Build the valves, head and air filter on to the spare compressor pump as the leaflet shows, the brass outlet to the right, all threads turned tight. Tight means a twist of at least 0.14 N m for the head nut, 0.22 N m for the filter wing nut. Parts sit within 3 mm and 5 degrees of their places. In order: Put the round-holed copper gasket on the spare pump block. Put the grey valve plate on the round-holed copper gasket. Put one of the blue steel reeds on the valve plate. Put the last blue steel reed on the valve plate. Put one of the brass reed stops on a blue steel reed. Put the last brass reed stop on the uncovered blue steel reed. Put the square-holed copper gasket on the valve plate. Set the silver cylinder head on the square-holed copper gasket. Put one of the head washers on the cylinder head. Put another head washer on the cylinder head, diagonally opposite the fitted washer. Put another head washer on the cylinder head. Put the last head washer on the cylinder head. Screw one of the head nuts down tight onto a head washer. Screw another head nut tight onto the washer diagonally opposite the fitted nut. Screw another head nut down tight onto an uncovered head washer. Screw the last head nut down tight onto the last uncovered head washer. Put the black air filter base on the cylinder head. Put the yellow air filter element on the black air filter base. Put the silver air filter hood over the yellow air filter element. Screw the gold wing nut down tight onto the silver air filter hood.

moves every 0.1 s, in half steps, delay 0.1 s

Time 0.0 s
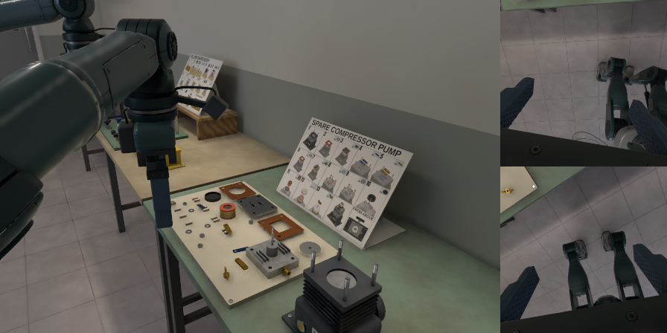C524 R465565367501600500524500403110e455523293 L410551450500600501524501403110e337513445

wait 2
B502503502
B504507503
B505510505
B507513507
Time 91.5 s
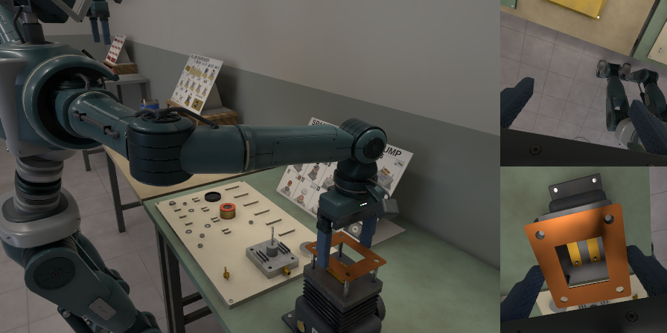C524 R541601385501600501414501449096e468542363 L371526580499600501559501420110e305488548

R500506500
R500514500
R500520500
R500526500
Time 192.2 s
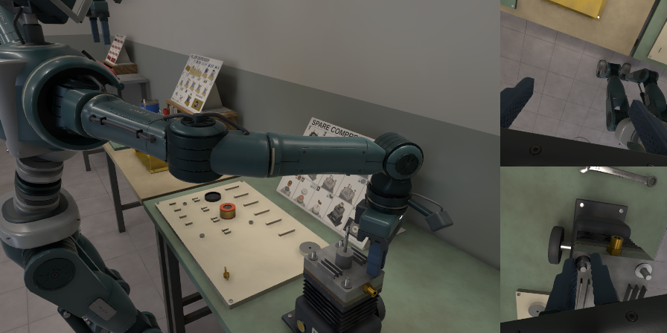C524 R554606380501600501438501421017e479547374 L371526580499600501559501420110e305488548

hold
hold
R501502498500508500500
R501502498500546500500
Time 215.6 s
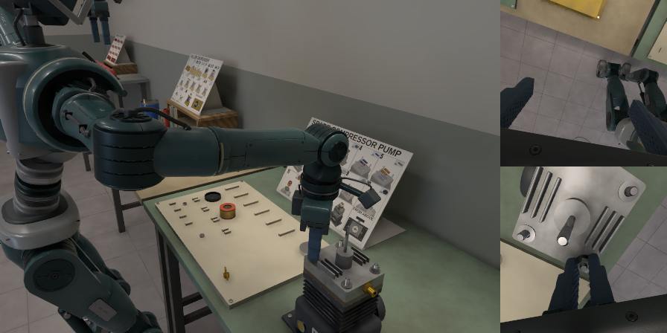C524 R529605389501600501471501404013e460541356 L371526580499600501559501420110e306489548

R500500500500524500500
R500500500500566500500
R500500500500600500500
R500500500500610500500
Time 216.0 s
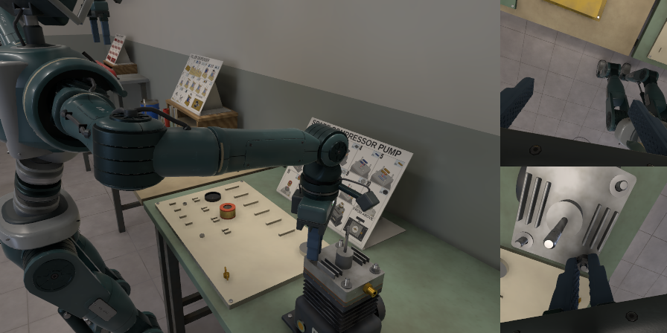C524 R529605389501600501452501412012e460541356 L371526580499600501559501420110e306489548

R500500500500612500500
R500500500500612500500
R500500500500614500500
R500500500500614500500
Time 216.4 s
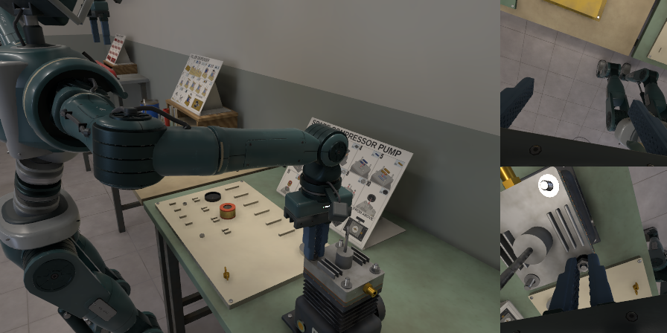C524 R529605389501600501404501473012e460540356 L371526580499600501559501420110e306489548

R500500500500612500500
R500500500500612500500
R500498500500612500500
R500498500500612500500
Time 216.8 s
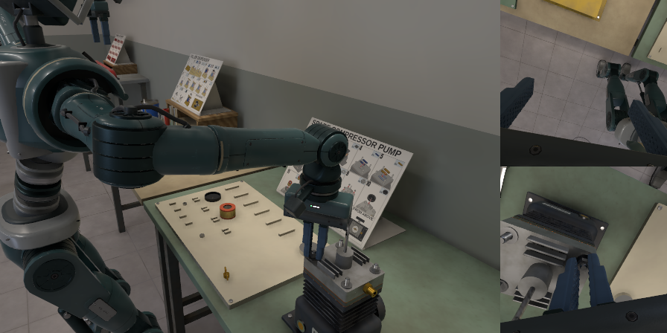C524 R528605389501600501414500551012e460540356 L371526580499600501559501420110e306489548

R500498500500614500500e499504497
R500498500500614500500
R500498500500612500500
R500498500500612500500
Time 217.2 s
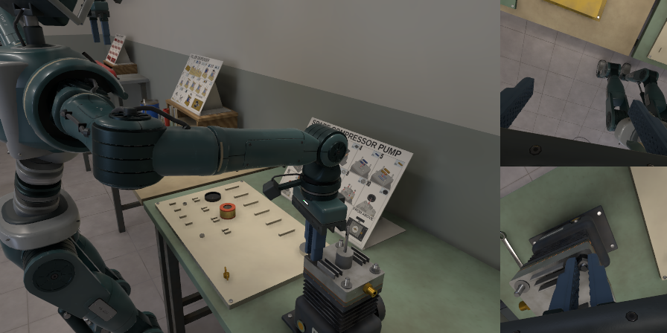C524 R528605389501600501477500597012e460540356 L371526580499600501559501420110e306489548

R501498498500612500500
R501498498500614500500
R501498498500614500500
R501498498500612500500
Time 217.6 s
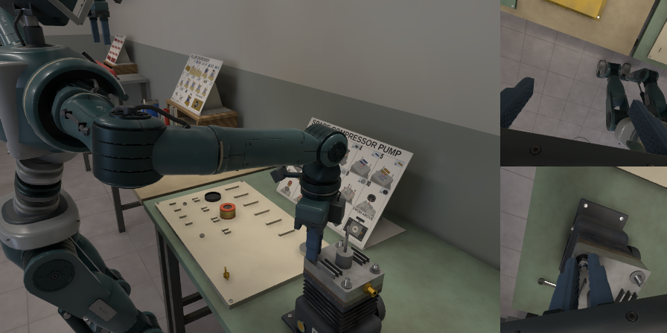C524 R528605389501600501546499589012e460540356 L371526580499600501559501420110e306489548

R501498498500612500500
R501498498499612502500e501506498
R499498497499614502500
R499498497500614500500
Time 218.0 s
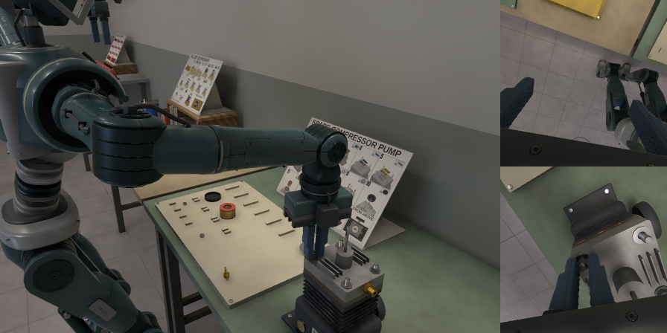C524 R528605389501600501598499519012e460540356 L371526580499600501559501420110e306489548

R499498497500612500500
R499498497499612502500
R499498497499588502500
R498498499500546500500
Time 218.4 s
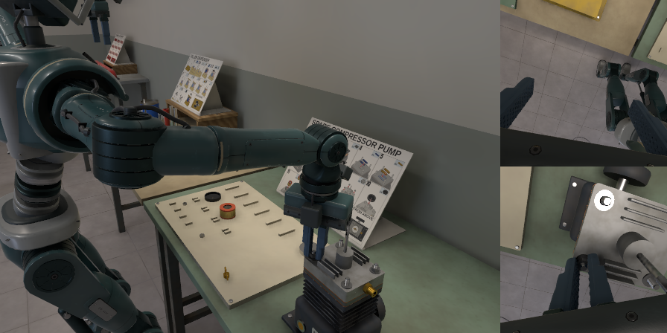C524 R529605389501600501582500442012e460540356 L371526580499600501559501420110e306489548

R498498499500514500500
hold
hold
R498498499500498500510
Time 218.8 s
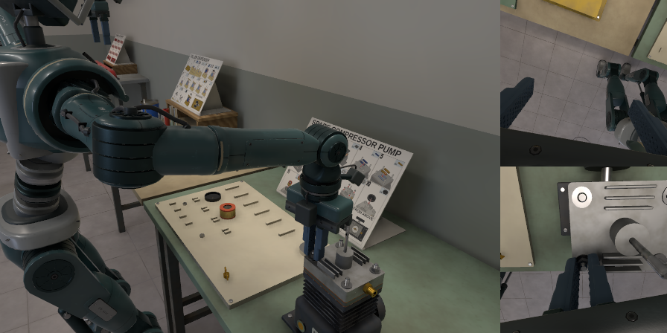C524 R529605389501600501568500427012e460540356 L371526580499600501559501420110e306489548

R498498499499498502505
R498498499
R501500498500500500500
R500496500500492500500
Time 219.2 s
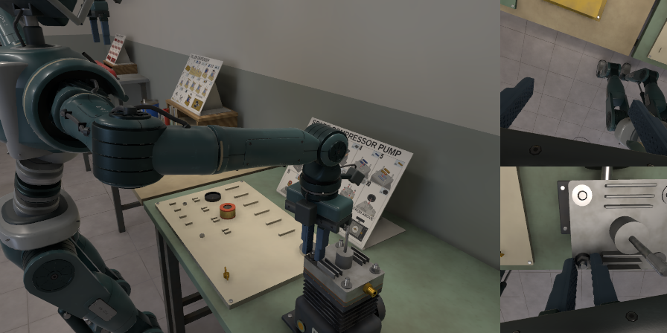C524 R528605389501600501568500427017e460540356 L371526580499600501559501420110e306489548

R500488500500476500500
R501484503500448500500
R500492500500416500500
R500498500500394500500
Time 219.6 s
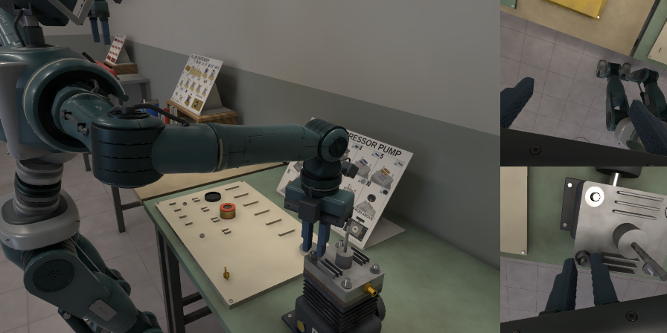C524 R528603389501600501580500440017e460540356 L371526580499600501559501420110e306489548

R500500500500386500500
R500500500500384500500e501506498
R500502500501384498500
R500500500501386498500
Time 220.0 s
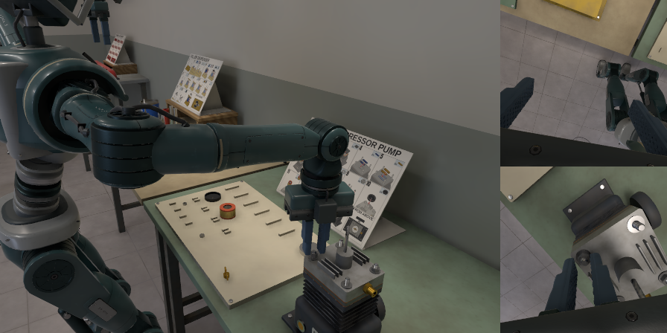C524 R528603389501600501597499525017e460540356 L371526580499600501559501420110e306489548

R500500500500386500500
R500500500500384500500
R500500500500384500500
R500500500500386500500
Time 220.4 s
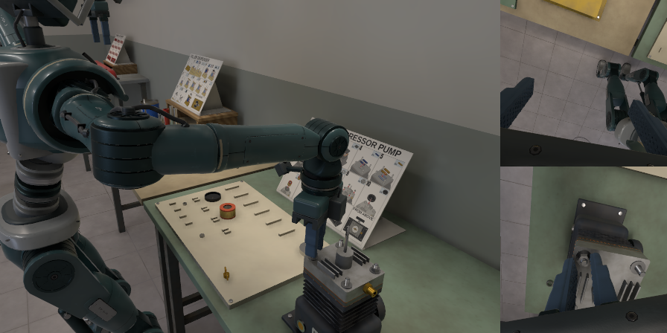C524 R528603389501600501547499588017e460540356 L371526580499600501559501420110e306489548

R500500500500384500500
R500500500501384498500
R500500500501384498500
R500500500500386500500
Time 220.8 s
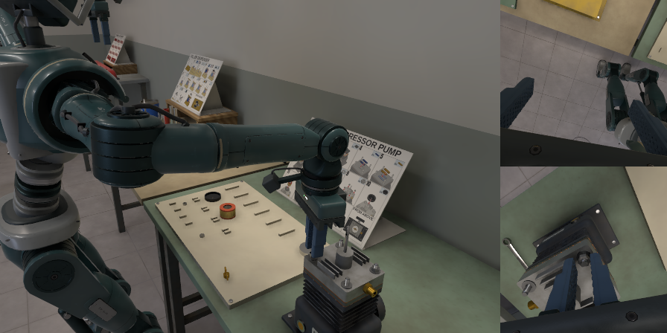C524 R528603389501600501477499597017e460540356 L371526580499600501559501420110e306489548

R500500500500386500500e503506499
R500500500500386500500
R500500500501384498500
R500500500500384500500
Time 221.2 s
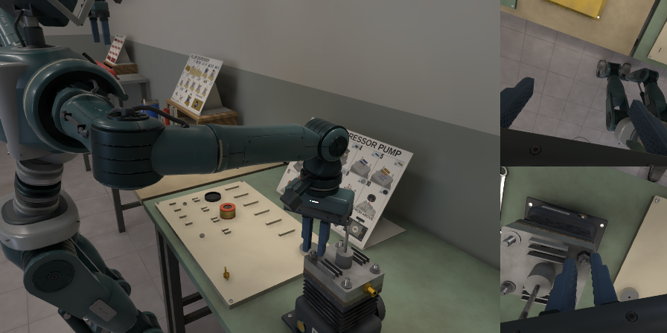C524 R528603389501600501409500541017e460540356 L371526580499600501559501420110e306489548

R500500500500386500500
R500500500500384500500
R500500500500384500500
R500500500500386500500
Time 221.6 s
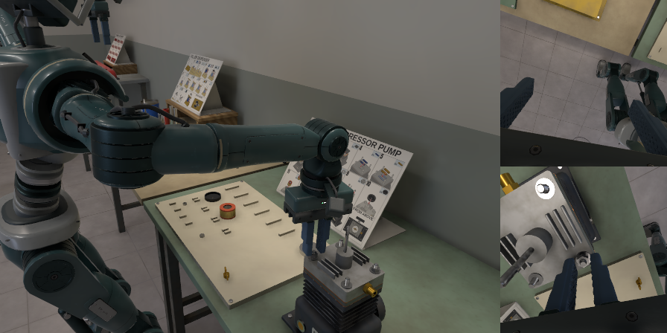C524 R528603389501600501408501460017e460540356 L371526580499600501559501420110e306489548

R500500500500386500500
R500504500500402500500
R500512500500428500500
R500514500500458500500
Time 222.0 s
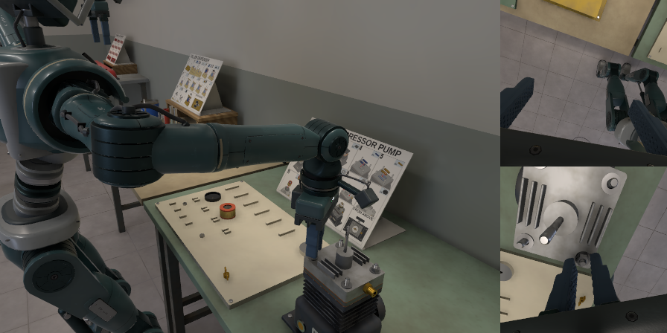C524 R528603389501600501459501409017e460540356 L371526580499600501559501420110e306489547

R500510500
hold
R500500500500500500500
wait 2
R500500500500500500483
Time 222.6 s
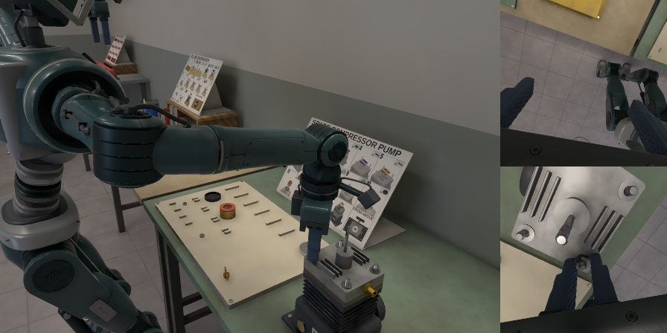C524 R528605389501600501471501404017e460540357 L371526580499600501559501420110e306489547

hold
hold
hold
R500500500500524500500
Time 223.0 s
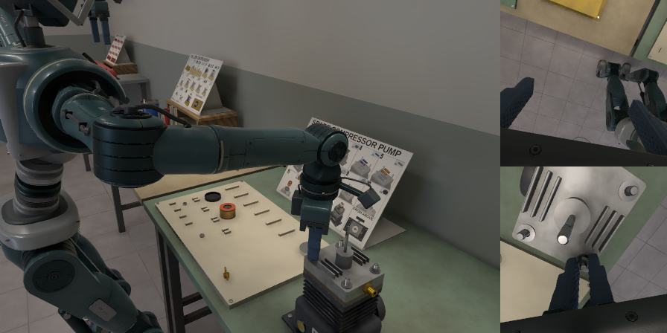C524 R528605389501600501471501404012e460540357 L371526580499600501559501420110e306489548

R500500500500568500500
R500500500500600500500
R498500499500610500500
R498500499500612500500
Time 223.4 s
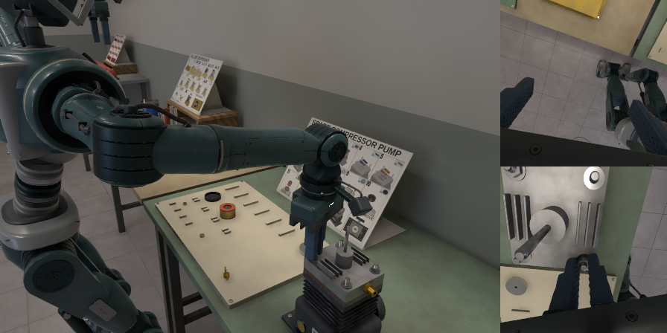C524 R528605389501600501428501430012e460540357 L371526580499600501559501420110e306489548

R498500499500612500500
R500500500500612500500
R498500499500614500500
R498500499500612500500
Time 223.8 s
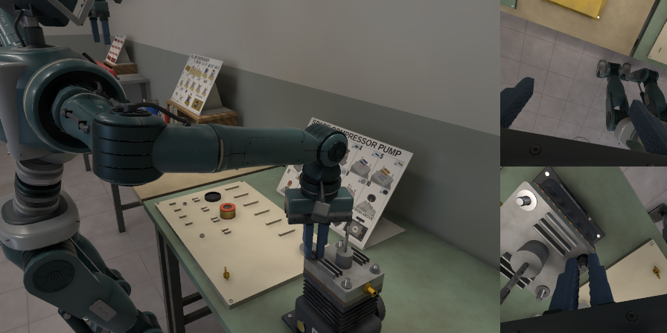C524 R528605389501600501400501503012e460539356 L371526580499600501559501420110e306489547

R498500499499612502500
R498500499501612503500
R498500499500612500500
R498500499500612500500e499504497
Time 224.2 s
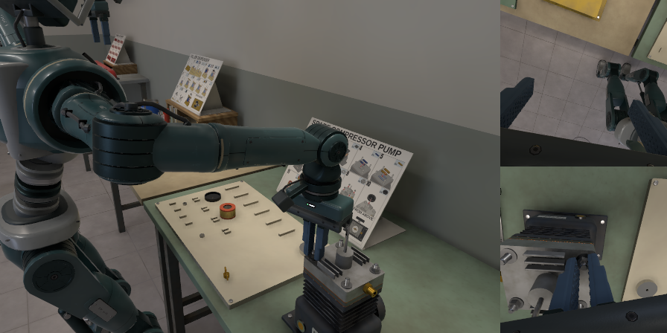C524 R528605389501600501433500574012e460539357 L371526580499600501559501420110e306489547

R498500499499614502500
R498500499499614502500
R498500499499614502500
R498500499500612500500
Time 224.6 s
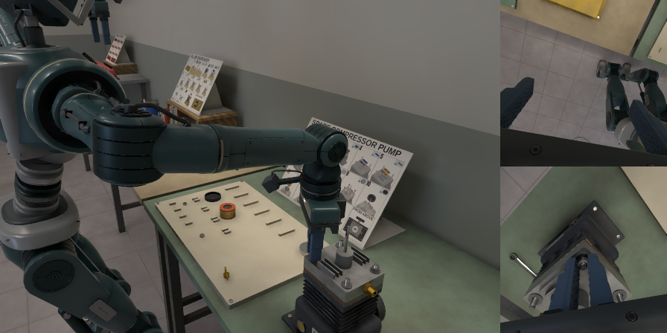C524 R529605389501600501508499600012e460539357 L371526580499600501559501420110e306489548

R498500499500612500500
R500500500500612500500
R500500500501612503500
R500500500502612501500
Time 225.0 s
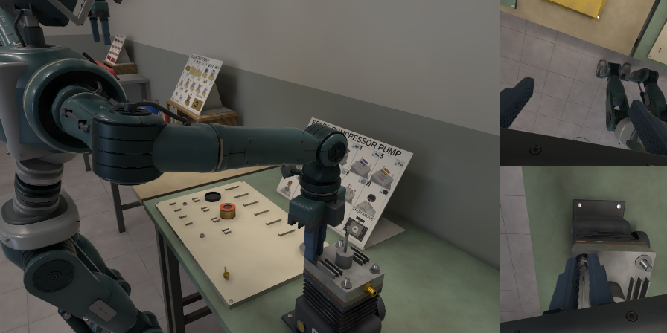C524 R528605389501600501577499564012e460539356 L371526580499600501559501420110e306489548

R500500500500614500500
R500498500500614500500
R500498500499612502500e501508498
R500498500499612502500
